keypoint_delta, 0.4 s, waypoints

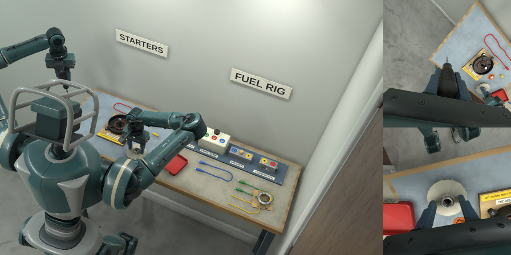R -135 1347 1095, 0 100 -1, -92 0 39, 50. L -456 1108 1268, 1 100 -1, 100 -1 8, 29. Base. Camera 1387, 6 73 68, 100 -9 0

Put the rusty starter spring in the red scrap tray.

R469452553516500494483500508 L500500500471499497528499501 B500500500
